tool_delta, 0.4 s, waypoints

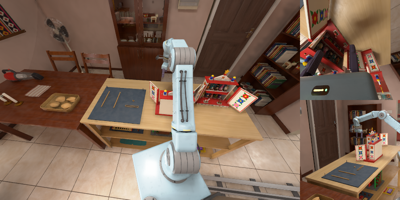R 133 471 732, -1 100 1, 39 -1 92, 72. Base. Head -19 49. Camera 770, 0 76 66, 100 0 0

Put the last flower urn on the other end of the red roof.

R502500501500501500500 B500500500
